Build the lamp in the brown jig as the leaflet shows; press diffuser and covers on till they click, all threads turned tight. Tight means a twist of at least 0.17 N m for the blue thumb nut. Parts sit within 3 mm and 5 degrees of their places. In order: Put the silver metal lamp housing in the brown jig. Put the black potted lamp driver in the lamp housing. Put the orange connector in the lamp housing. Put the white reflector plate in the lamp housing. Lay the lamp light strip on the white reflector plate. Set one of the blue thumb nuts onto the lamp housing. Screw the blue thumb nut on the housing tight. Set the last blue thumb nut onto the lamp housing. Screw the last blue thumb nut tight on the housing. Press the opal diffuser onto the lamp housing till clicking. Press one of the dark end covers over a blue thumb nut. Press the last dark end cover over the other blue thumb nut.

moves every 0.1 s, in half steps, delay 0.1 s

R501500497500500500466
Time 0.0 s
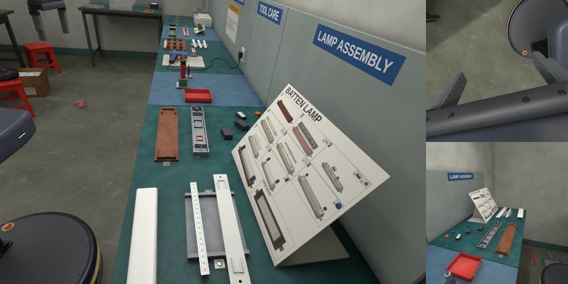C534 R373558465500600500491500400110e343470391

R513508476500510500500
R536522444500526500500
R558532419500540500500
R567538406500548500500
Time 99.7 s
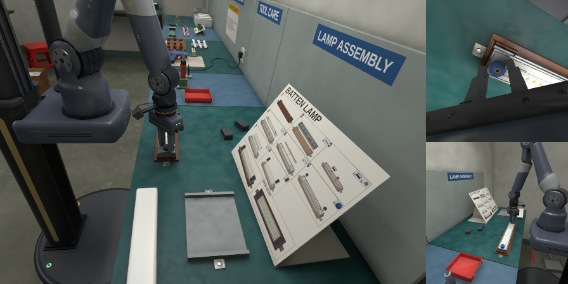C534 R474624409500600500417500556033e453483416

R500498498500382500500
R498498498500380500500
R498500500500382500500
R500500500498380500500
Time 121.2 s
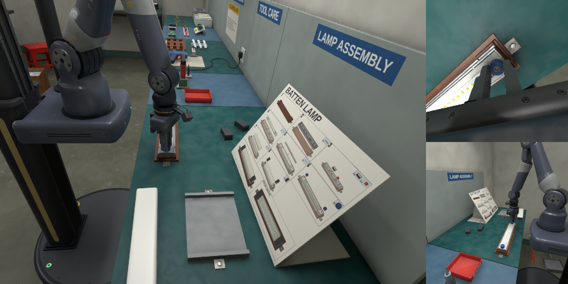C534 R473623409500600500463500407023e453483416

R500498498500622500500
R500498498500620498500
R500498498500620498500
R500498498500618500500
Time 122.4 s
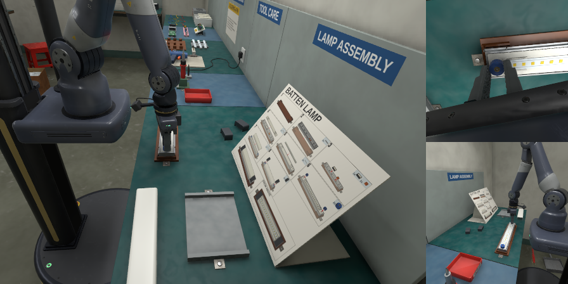C534 R474623409500600500471500596024e453483416

R500500498500506500500
hold
hold
R500498498500540500500
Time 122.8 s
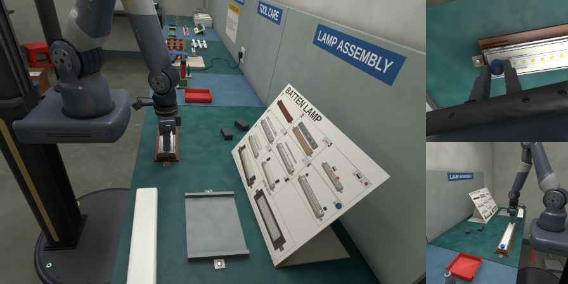C534 R474623409500600500475500597023e453483416

R500498498502572500500
R500500500500552500500
hold
R500500498500502500500
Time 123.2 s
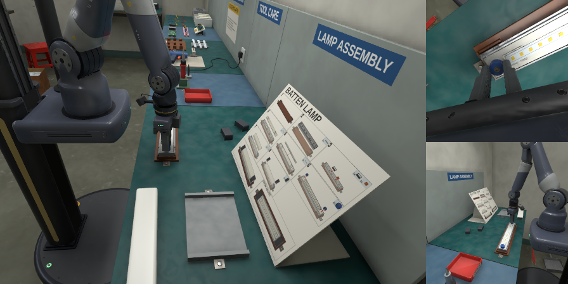C534 R474623409500600500509500600022e453483416

hold
hold
R500500498500500498510
hold
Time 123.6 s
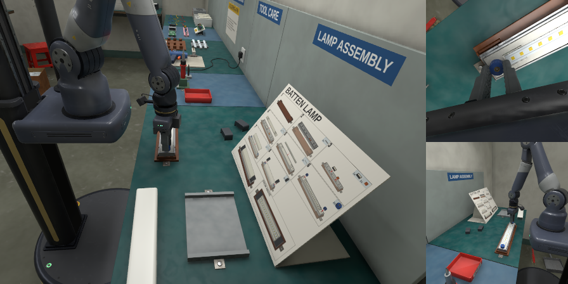C534 R474623409500600500510500600022e453483416

hold
hold
R498494500
R498474500500498502500
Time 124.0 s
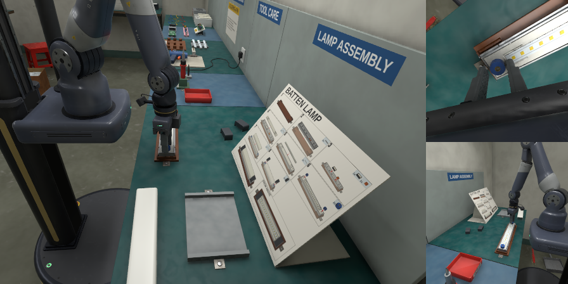C534 R474623409501600500510500599032e453483416

R498456492500490500500
R497458464500462500500
R491470432500434500540
R492484414500418500540
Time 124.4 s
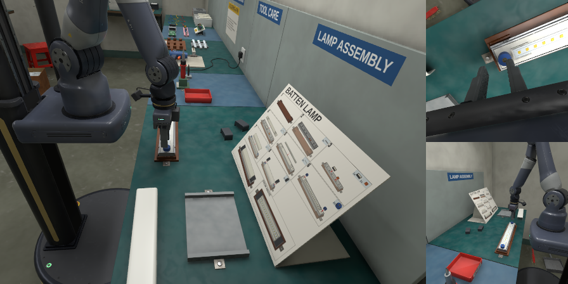C534 R473616404500600500490500599032e445478416

R492492408498408500540
R490498404498404500500
R489500402498402500500
R490500404498402502500
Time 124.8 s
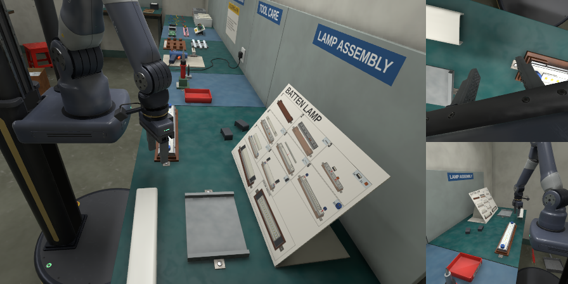C534 R471614384501600501429500571066e441479407

R490500408498404500500
R491504412498408500500
R492510416498414500500
R494516438498436500500
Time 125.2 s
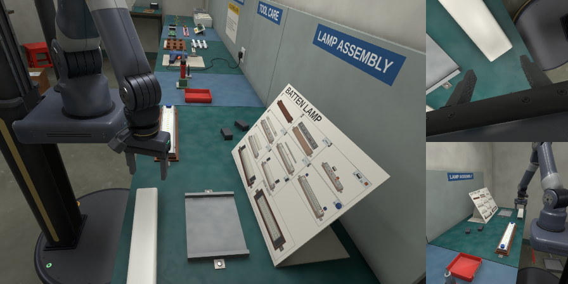C534 R469615364500600500400500509074e440482396

R496518460498458500500
R499512484498480500500
hold
R500500500500500500500
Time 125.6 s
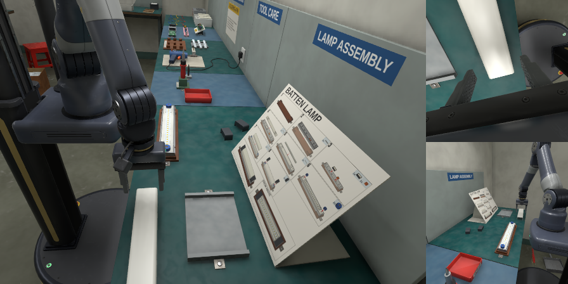C534 R469618356500600500402500482074e441486389

hold
R501500496
R506508468
R514518434
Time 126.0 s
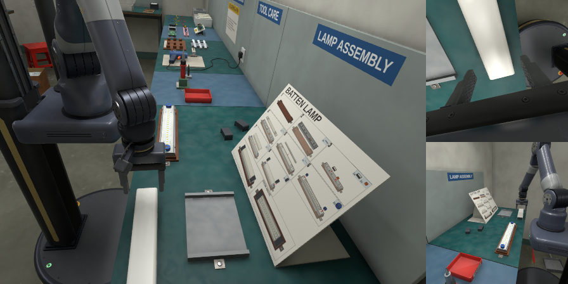C534 R469618355500600500402500482074e441486389

R518526413
R518530415
R514530434
R508530458
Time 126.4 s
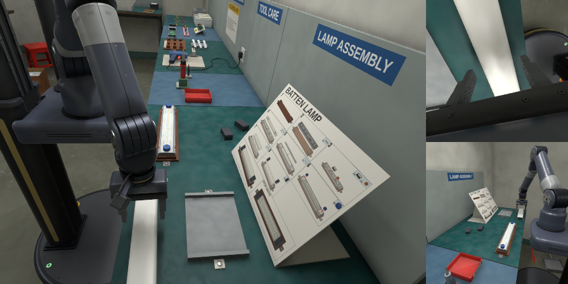C534 R473625337500600500402500482074e444495378

R502530479
R501530496
R500518502
hold
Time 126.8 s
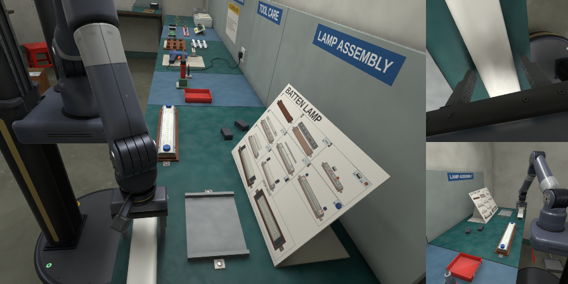C534 R474631333500600500402500482074e446501373

hold
hold
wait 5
R500498502500500500460
R500498502500500500460
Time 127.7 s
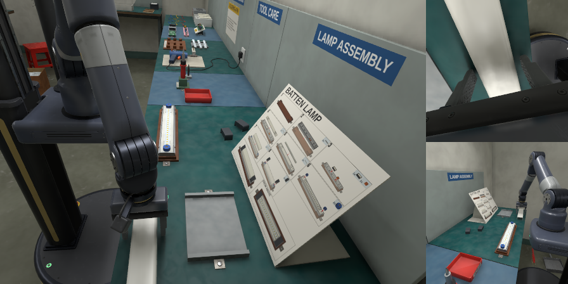C534 R473631334500600500402500482073e447502372

R500500502500500500460
R498500500500500500460
R498500500500500500490
R498500500500500500490
R500488502500500500490
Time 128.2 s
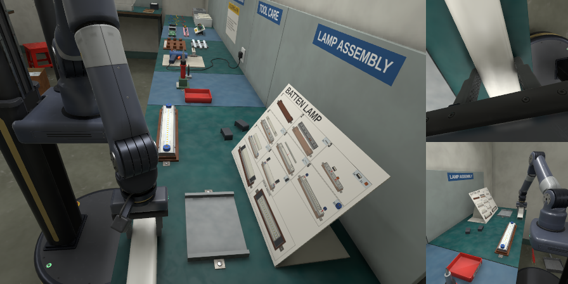C534 R474631334500600500402500482055e447502373

R498466502
R498442513
R497422529
R497422558
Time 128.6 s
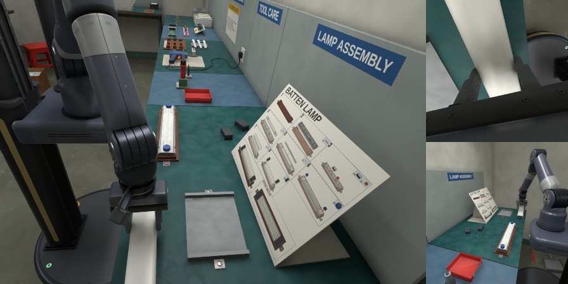C534 R473625335500600500402500482055e445497376

R495438591
R496460615500502500500
R493478624
R494490625
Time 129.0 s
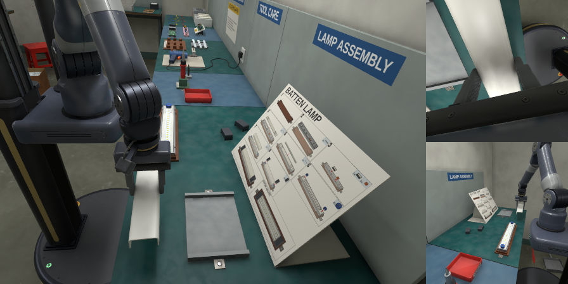C534 R473611352500600499402500482055e440484391

R494498625502502500500
R494500625
R494500627
R495500623502502500500
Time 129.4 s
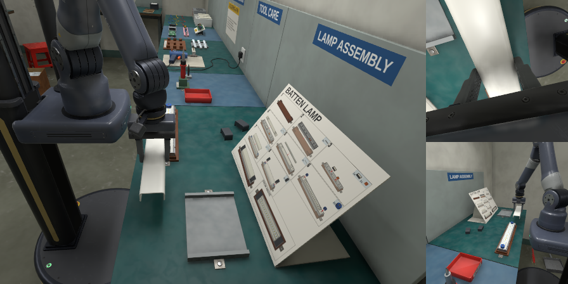C534 R471610380500600499401500484055e438478406

R496502625
R494502627
R494500625502502500500
R496500625
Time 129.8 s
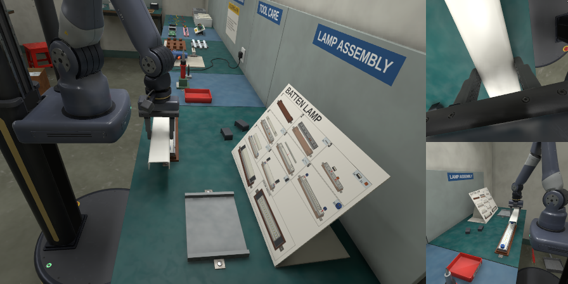C534 R470610407500600499401500485055e437474420

R496504625
R495510621
R495516613502502500500
R497522590
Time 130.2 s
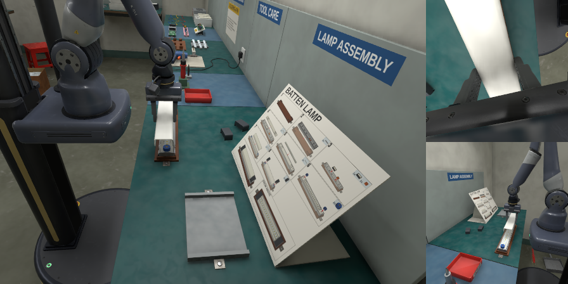C534 R469611434500600499401500486055e437474432

R499530559
R501524528
R502512510
hold
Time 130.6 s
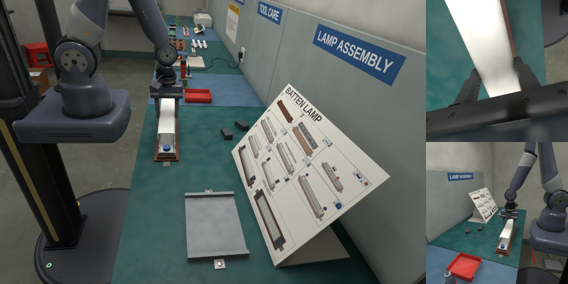C534 R468616447500600499401500487055e443477441

hold
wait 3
R499500496
hold
hold
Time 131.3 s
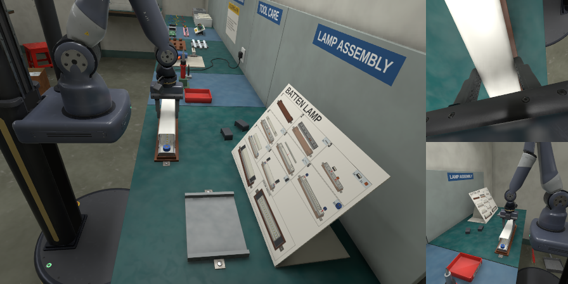C534 R468617448500600500401500487055e444477441

R500498500
hold
R500500498
R499512496
R499522496
R500526498
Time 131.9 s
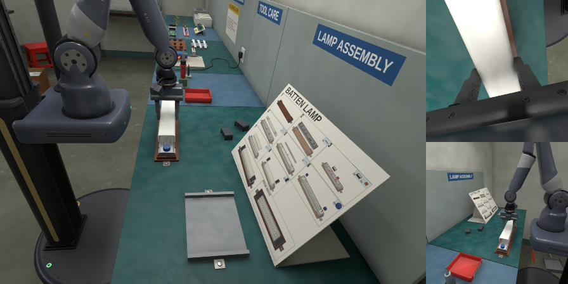C534 R468619447500600500401500487055e445478441

R500526498
R500522498
R500514500
R500508500
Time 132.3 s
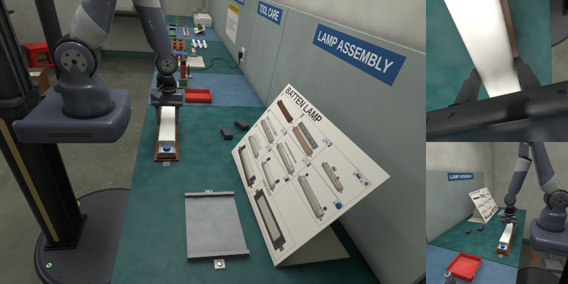C534 R468624447500600499401500486056e452482443

hold
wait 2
R500510498
R500518498
R500524498
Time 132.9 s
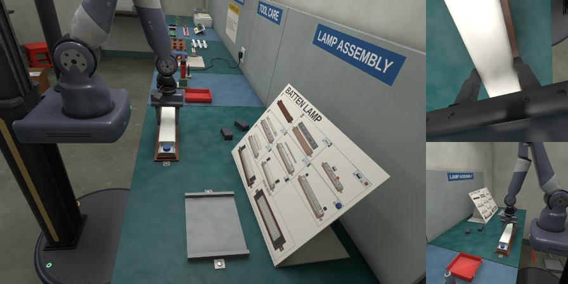C534 R468624447500600500401500487055e453482443

R500530498
hold
hold
hold
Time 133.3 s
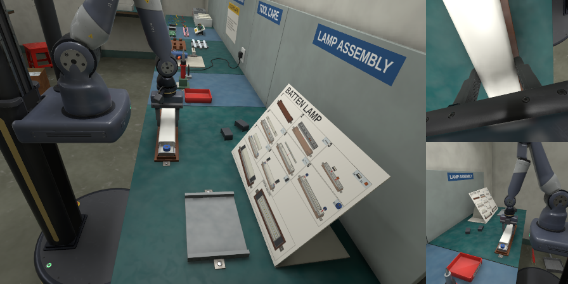C534 R468625447500600500401500486056e454483443

R500508498
R500496498
R500488498
R500484498
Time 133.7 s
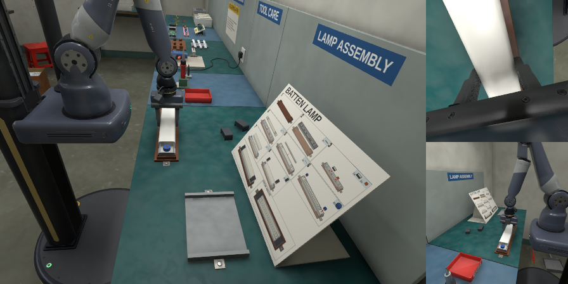C534 R468625447500600500401500486055e454483443

hold
hold
hold
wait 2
R500504498
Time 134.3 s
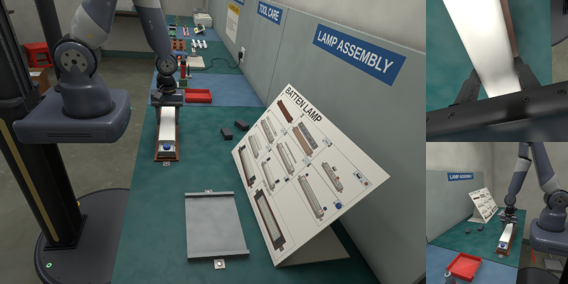C534 R468624447500600500401500487055e452482443

R500512498500500500513
R500510498
hold
hold
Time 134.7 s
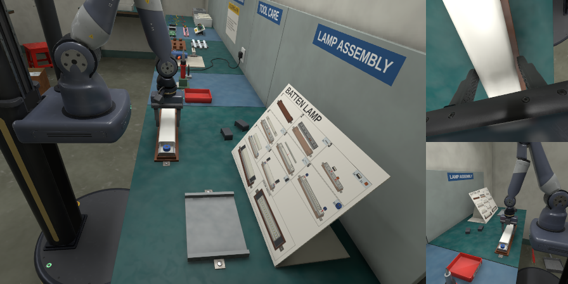C534 R468626447500600500401500487068e454483443

R500494498
R500468500
R504446501500504500500
R534446508500516500500
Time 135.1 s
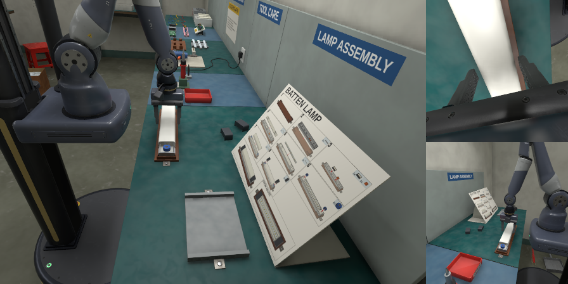C534 R469621447500600500401500487068e451481442

R570462517500530500506
R599478526500540500500
R610488530500546500500
R612494529500548500500
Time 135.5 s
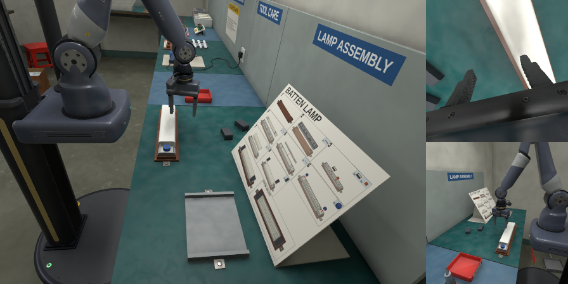C534 R485614451500600500401500511074e447479441

R616496529500550500500
R614498529502548500500
R616500531502548498500
R616500529500548498500
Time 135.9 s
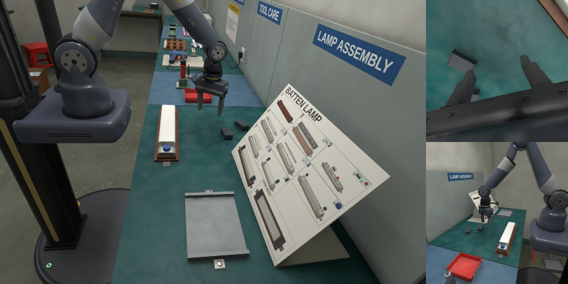C534 R510613458499600500411499546074e459486444

R612500529500548498500
R607504528502546498500
R596506524502540498500
R570510517500528498500
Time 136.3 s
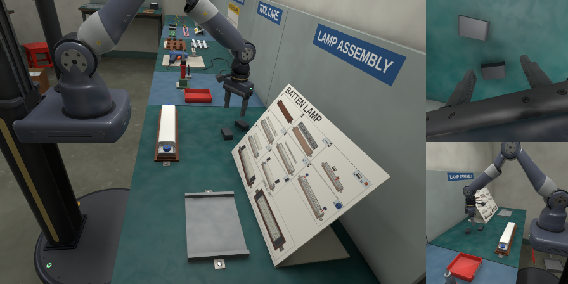C534 R535614464500600500433500574074e471498448

R543514510500518498500
R519508504
R504500501502502500500
hold
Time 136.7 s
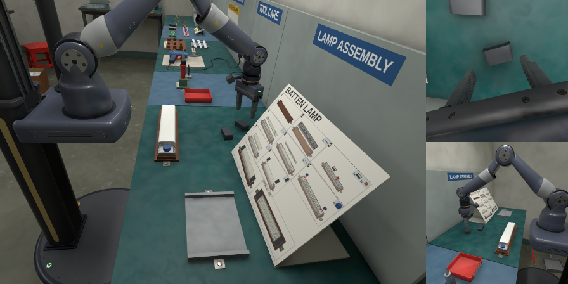C534 R543617467500600500442500581074e478506449

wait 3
R498498498
hold
hold
R496526499500502498500
R494552501
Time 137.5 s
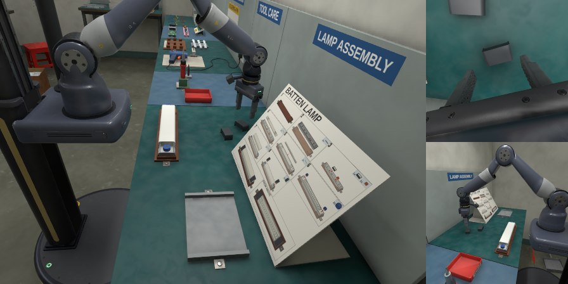C534 R543617467500600500442500582074e478506449

R494556501
R498542500500500500500
R498534498
R498528498
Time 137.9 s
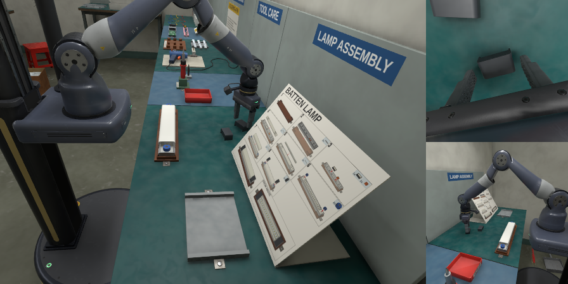C534 R542629467500600500443500582074e481512451

R500516498
hold
hold
hold
R498498498500500500460
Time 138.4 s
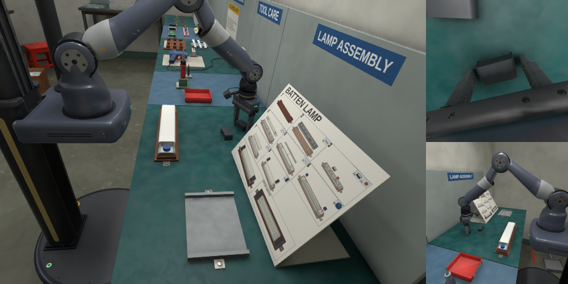C534 R542632467500600500443500582074e483514451

R498498498500500500460
R498498500500500500460
R498498500500500500460
R498498498500500500460
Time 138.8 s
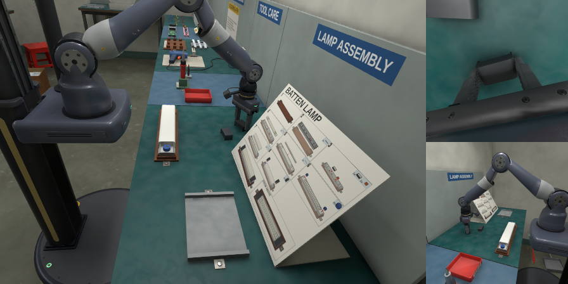C534 R542632467500600500443500582056e483514451

R500498498500500500490
R500486498500500500490
R498462498500500500490
R482436501500494500500
